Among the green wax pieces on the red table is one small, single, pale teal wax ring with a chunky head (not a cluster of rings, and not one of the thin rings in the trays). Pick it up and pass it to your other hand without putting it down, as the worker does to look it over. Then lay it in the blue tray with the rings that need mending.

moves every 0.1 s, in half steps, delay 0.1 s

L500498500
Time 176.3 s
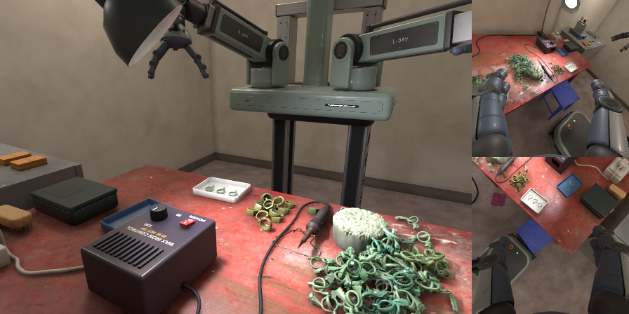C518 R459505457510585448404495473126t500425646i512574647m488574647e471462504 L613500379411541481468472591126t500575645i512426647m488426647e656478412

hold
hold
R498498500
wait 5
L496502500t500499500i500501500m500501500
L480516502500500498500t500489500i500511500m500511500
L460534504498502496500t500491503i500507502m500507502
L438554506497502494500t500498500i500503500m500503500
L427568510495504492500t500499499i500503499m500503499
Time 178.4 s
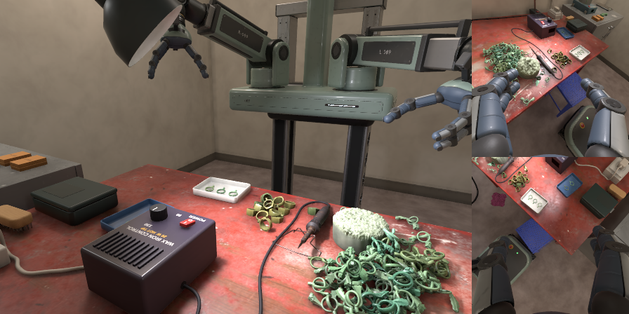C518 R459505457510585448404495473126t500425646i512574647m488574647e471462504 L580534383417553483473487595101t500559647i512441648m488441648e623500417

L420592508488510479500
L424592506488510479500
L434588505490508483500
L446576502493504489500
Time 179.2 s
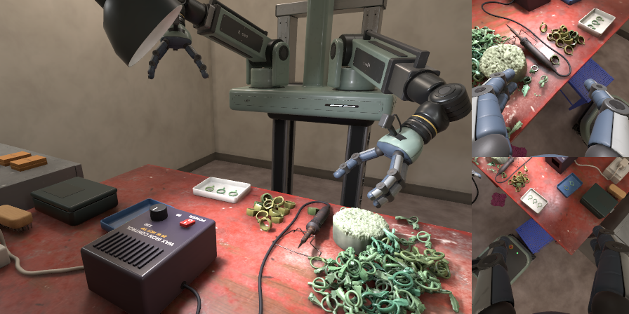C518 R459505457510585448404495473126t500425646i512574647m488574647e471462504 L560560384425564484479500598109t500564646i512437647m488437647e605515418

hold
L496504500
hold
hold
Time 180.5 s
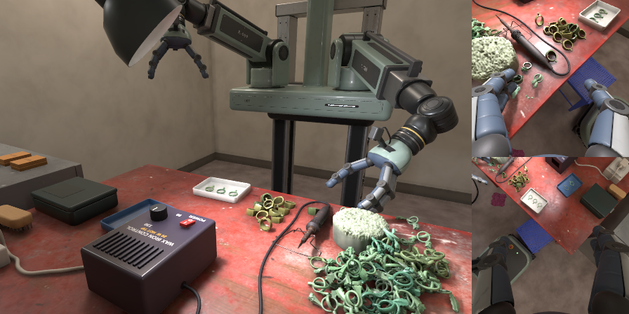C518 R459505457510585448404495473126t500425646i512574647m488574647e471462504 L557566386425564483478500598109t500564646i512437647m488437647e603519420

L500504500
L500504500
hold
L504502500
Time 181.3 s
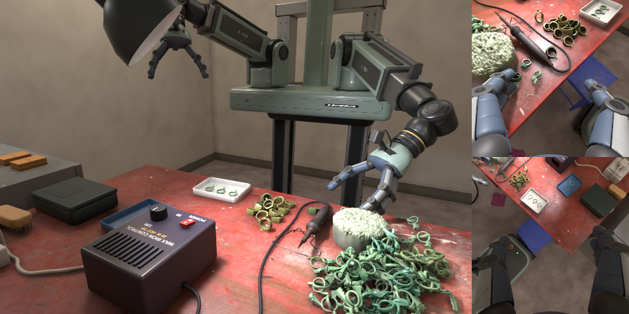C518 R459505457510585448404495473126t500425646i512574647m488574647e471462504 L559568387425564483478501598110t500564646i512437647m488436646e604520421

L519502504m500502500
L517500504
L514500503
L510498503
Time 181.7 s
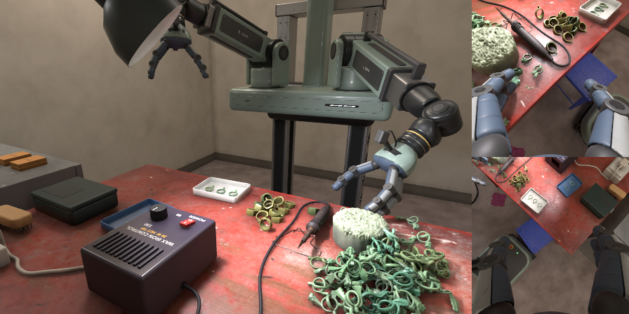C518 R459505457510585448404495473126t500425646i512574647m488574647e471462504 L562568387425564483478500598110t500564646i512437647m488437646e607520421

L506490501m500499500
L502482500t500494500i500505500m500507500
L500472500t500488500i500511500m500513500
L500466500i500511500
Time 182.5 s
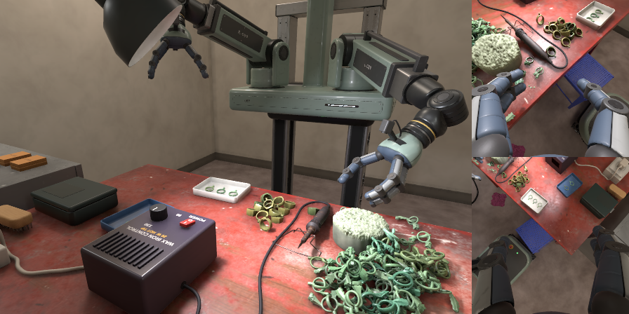C518 R459505457510585448404495473126t500425646i512574647m488574647e471462504 L563563388425564483478500598078t500551646i512454646m488458644e607516422

Lt500492497i500513486m500511489
Lt500491493i500511489m500510493
Lt500491490i500511494m500510498
Lt500487487i500510498m500511500
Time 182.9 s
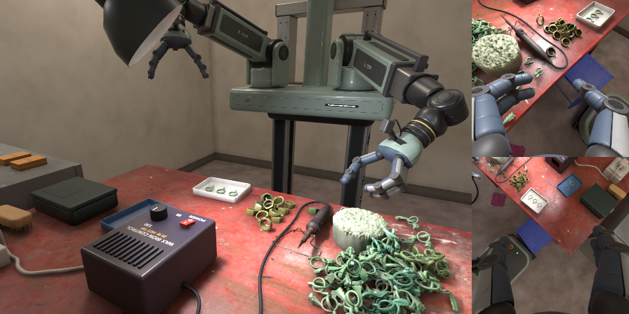C518 R459505457510585448404495473126t500425646i512574647m488574647e471462504 L563563388425564483478500598053t500542641i512470632m488472631e607516422

R501500494500500498500t500510500i500490500m500490500 L500494498502498498500t500489490i500511499m500505500
R502504480498496496500t500512500i500488500m500488500 L502482496505496491500t500492494i500506500m500505500
R504510463497494492500t500511500i500489500m500489500 L501474492508494483500t500495498i500505500
R509516451495492490500t500508499i500490499m500490499 L503474486511490475500t500495500
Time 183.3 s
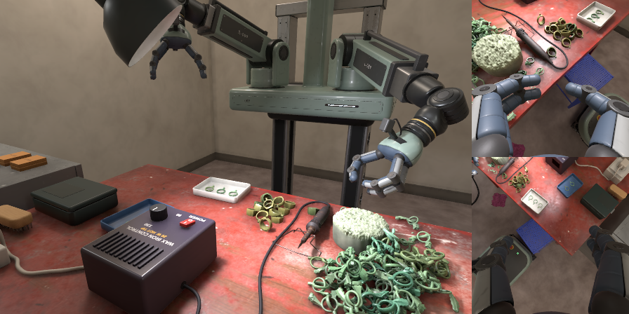C518 R459505455511584447404496472111t500435646i512563647m488563647e470462501 L563561387427567483477499597032t500529629i512480631m488480631e606513421

R512520440495490486500t500507500i500489500m500489500 L502480482513488469500t500495500
R515524434492486483500t500506500i500489500m500489500 L504486479512486465500i500501499m500501499
R517528428492484481500t500506500i500488500m500488500 L504490478514486464500t500494498i500503498m500504498
R521530428490484481500t500507500i500489500m500489500 L506494477514484464500t500499500i500501500m500501500
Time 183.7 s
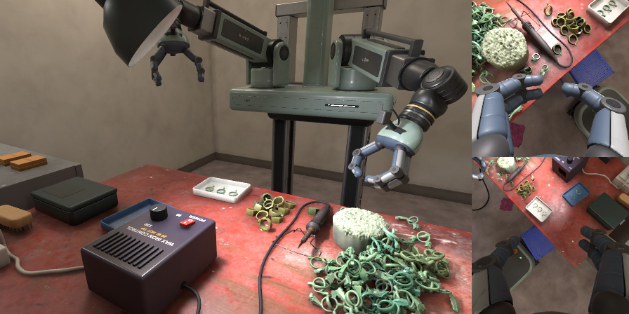C518 R462509445522581446406503466091t500443646i512551647m488551647e465467492 L564558384442580484470497595025t500524629i512482631m488482631e599504418

R523532427490484481500t500508500i500489500m500489500 L506498477514484464500t500496499i500503499m500503499
R525534427490484481500t500508500i500488500m500488500 L506502477514486464500t500498501i500499501m500498501
R527536427492484481500t500508500i500488500m500488500 L506506475514486464500
R527536429492486481500t500509500i500488500m500488500 L506510475514486464500
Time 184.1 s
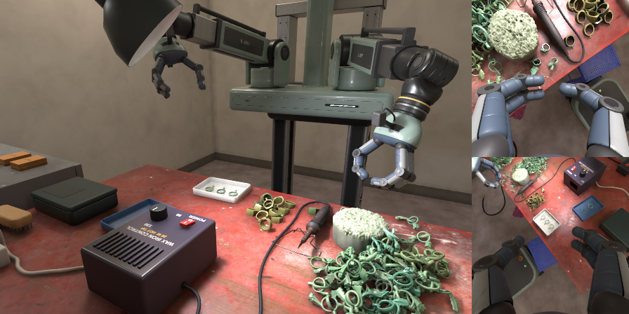C518 R465514433535575444410511457072t500451646i512540647m488540647e462472484 L566558381460591487461495592019t500520629i512484630m488484630e593500413

R529536431492486483500t500509500i500488500m500488500 L506512475514486464500t500499500
R529536433492488485500t500510500i500487500m500487500 L506516475514486464500i500499500
R531538432492488485500t500512500i500487500m500487500 L506520475512486465500
R531538432495490486500t500512500i500494500m500494500 L504526478512486465500
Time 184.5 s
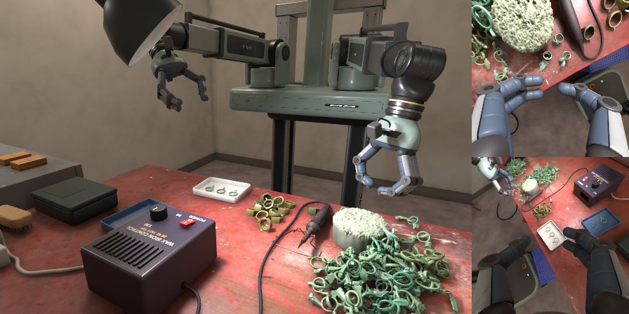C518 R471521419549568445416519448044t500463646i512524647m488524647e458483470 L567561376483598494452497587020t500519629i512482631m488482631e581499403

R531538434495492488500t500513500i500494500m500494500 L504530481511488471500
R530534441495494490500t500513500 L503528488508492481500
R527532449497494492500t500503499i500496499m500496499 L501522494
R524526455497496494500t500512495i500490496m500490496 L502514498
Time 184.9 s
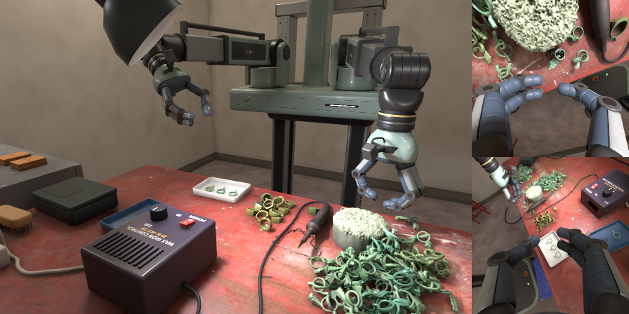C518 R476527409556563446420523444024t500476646i512517647m488517647e458489462 L568566373499600500446500584020t500519629i512482631m488482631e575502398

R520522464498496496500t500504499i500498499m500498499 L500510498
R517516470t500511497i500494498m500494498 L500506500
R512512479498498498500t500513496i500492497m500492497 L500504500
Rt500499502i500504502m500504502
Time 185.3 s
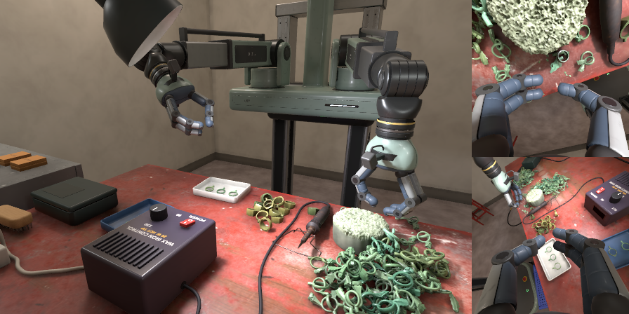C518 R481532402559560446423524442007t500486643i512511645m488511645e459494454 L569569373500600500446500584020t500519629i512482631m488482631e575504397

Rt500494503
hold
Ri500504501m500504501
hold
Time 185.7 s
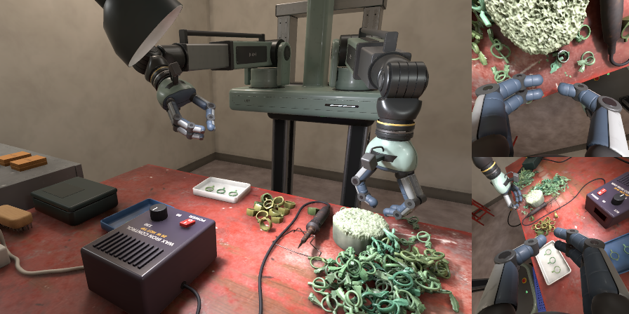C518 R481532401560560446423524441014t500483645i512515647m488515647e460495454 L569569373500600500446500584020t500519629i512482631m488482631e575504397

hold
hold
R498496500 L500496500
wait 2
R500498502
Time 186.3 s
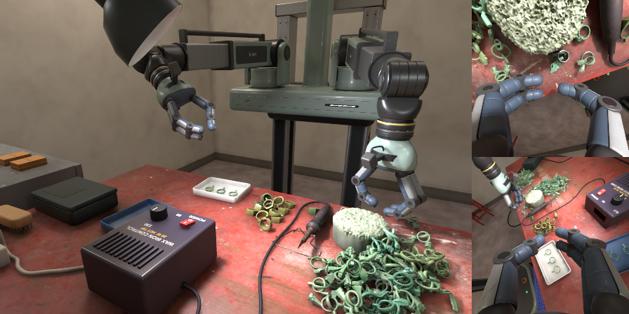C518 R481532401560560446423524441016t500483645i512516647m488516647e459495454 L569569373500600500446500584020t500519629i512482631m488482631e575504397

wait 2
L500488504495504509500t500505500i500495500m500495500
L499478508492508519500t500515502i500483503m500483503
L499474510489512527500t500518509i500479513m500479513
L495474513487512531500t500520514
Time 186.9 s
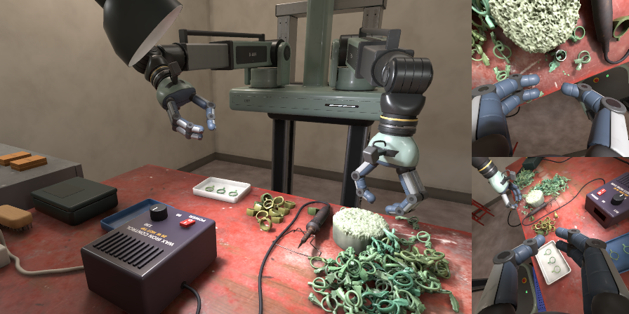C518 R481532401560560446423524441016t500483645i512516647m488516647e459495454 L568567373493600497448499586037t500527631i512473633m488473633e577503399

L495476513485512532500
L493478513485514532500i500495504m500495504
L493482513487514531500
L491484513487514533500
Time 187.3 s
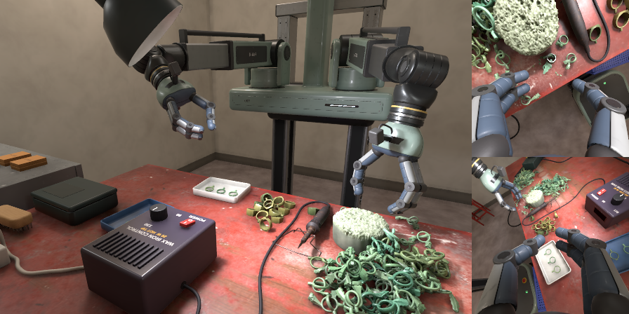C518 R481532401560560446423524441016t500483645i512516647m488516647e459495454 L567562376472595490457497590069t500544644i512458645m488458645e588501407

L491486513487512533500
L489488513487512533500
L489490513487512531500
L489492515487514531500
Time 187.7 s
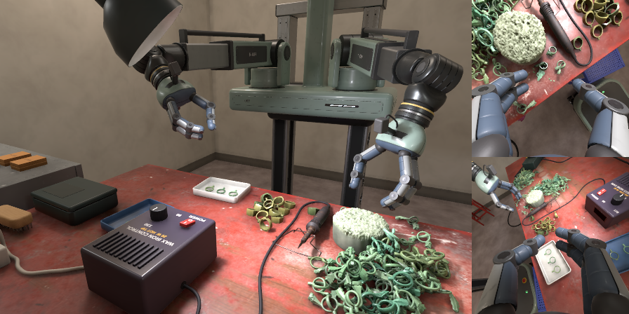C518 R481532401560560446423524441016t500483645i512516647m488516647e459495454 L564560378452587485464496593069t500544644i512457645m488457645e595504411

L489494515487514531500
L491498513487514531500
L491502513487512531500
L491506511487512531500
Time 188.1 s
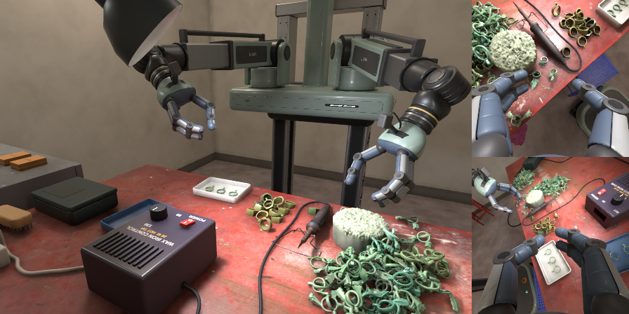C518 R481532401560560446423524441016t500483645i512516647m488516647e459495454 L562560380436575484473498596069t500544644i512457645m488457645e602509415

L491512511489510527500
L493518507492508519500
L492522505495504511500
L492522503
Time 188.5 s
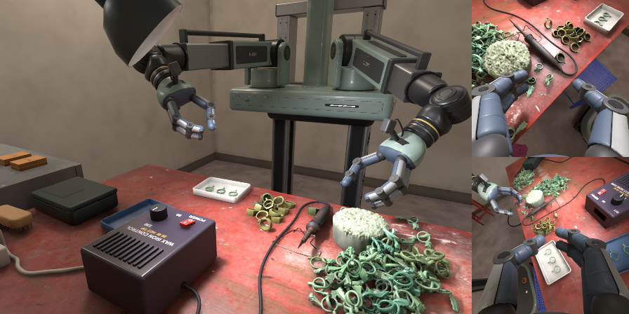C518 R481532401560560446423524441016t500483645i512516647m488516647e459495454 L561562381426565483478500598069t500544644i512457645m488457645e605514416

L494522501
L494520501
L496518498
L498514500
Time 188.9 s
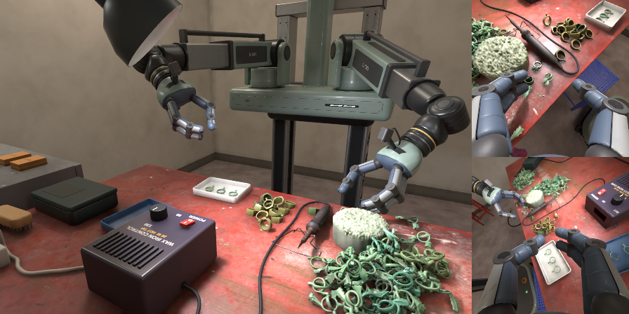C518 R481532401560560446423524441016t500483645i512516647m488516647e459495454 L559566381425564483478500598069t500544644i512457645m488457645e605519416

L500510500
L500506500
L500504500
L500504500
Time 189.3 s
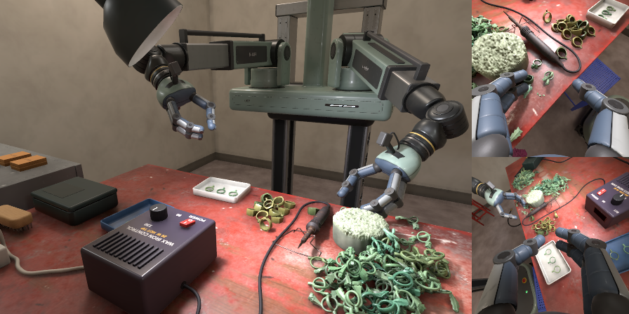C518 R481532401560560446423524441016t500483645i512516647m488516647e459495454 L559568381425564483478500598069t500544644i512457645m488457645e605520415

hold
L502502502
L504502504
L506498503
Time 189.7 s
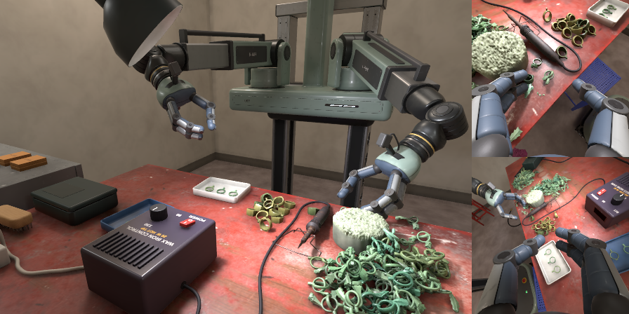C518 R481532401560560446423524441016t500483645i512516647m488516647e459495454 L560568381425564483478501598070t500544644i512457645m488457645e605521415

R500498500 L508498501
L508498501
hold
hold
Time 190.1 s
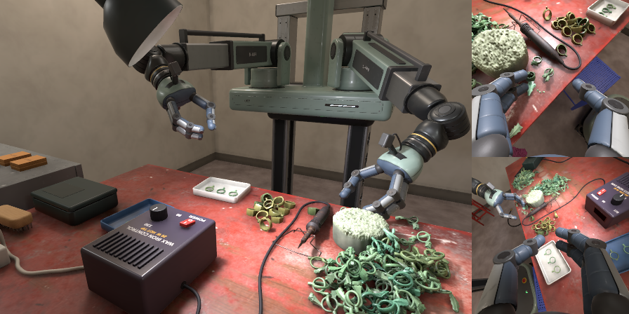C518 R481532401560560446423524441016t500483645i512516647m488516647e459495454 L561568382425564483478500598069t500544644i512457645m488457645e606521416

hold
L500492500
L500486500t500506502i500494502m500494502
L500476500t500518502i500482502m500482502
L498470502502498500500t500529501i500471501m500471501
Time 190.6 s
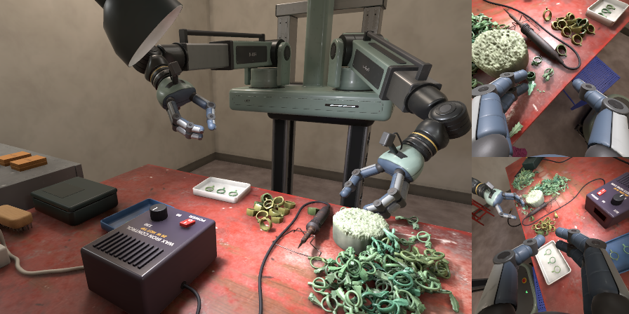C518 R481532401560560446423524441016t500483645i512516647m488516647e459495454 L561567382425564483478500598072t500545644i512456645m488456646e606520416

L494468505508488501500t500522501i500479501m500479501
L489468509516476502500i500485499m500485499
L485470510524468504500t500506499
L483474508526464503500t500503499
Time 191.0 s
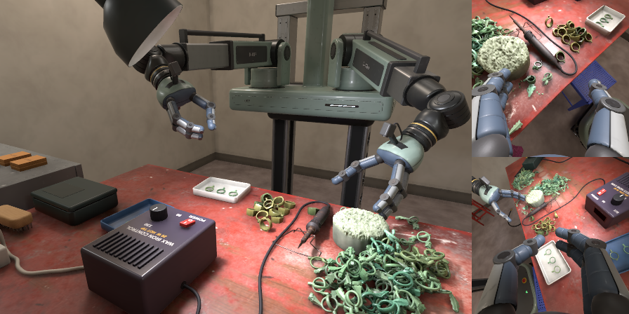C518 R481532401560560446423524441016t500483645i512516647m488516647e459495454 L560562382427565481470494595126t500572646i512428647m488427647e604515419

L482476504526464503500
L482478502526464503500
L484478500526464503500
L482480498526464503500
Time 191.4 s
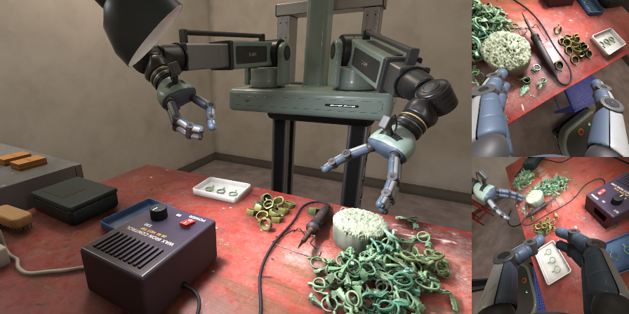C518 R481532401560560446423524441016t500483645i512516647m488516647e459495454 L557558383430567476450478584126t500575645i512426647m488426647e600510422

L481480496526464503500
L481482494526464501500
L481484492526464501500
L483484490526464503500
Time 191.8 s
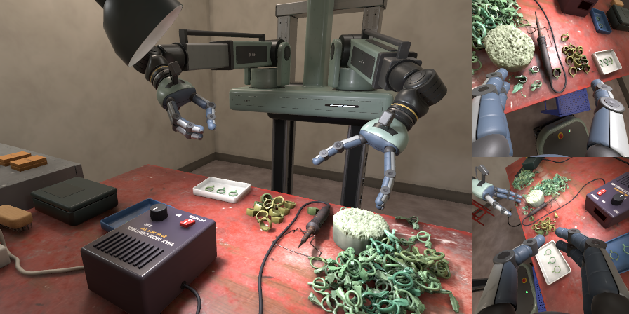C518 R481532401560560446423524441016t500483645i512516647m488516647e459495454 L554555382435571472434465566126t500575645i512426647m488426647e595506424

L483484488526464503500
L484484486526464503500
L484486484526464503500
L484488484526464503500
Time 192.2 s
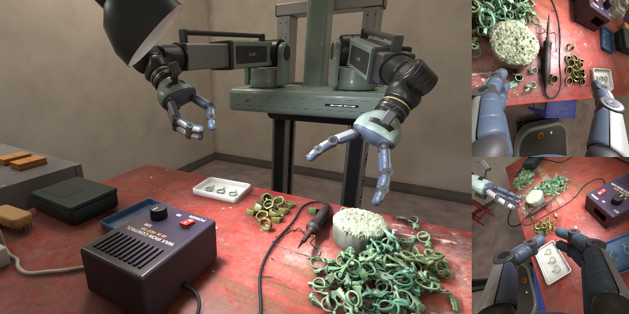C518 R481532401560560446423524441016t500483645i512516647m488516647e459495454 L552553380439574470424456547126t500575645i512426647m488426647e592504423

L486490481526464501500
L486490479526464501500
L488490477526464501500
L490494477526464503500
